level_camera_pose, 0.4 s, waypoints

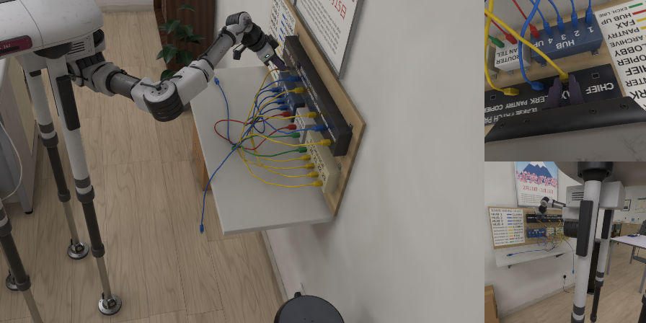R 206 918 1437, 69 71 16, -22 -1 97, 14. Base. Camera 1988, 6 69 72, 100 -8 0
R551729609569571516478499597014 B500500500

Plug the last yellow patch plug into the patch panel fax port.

R554729610569571516478499597000
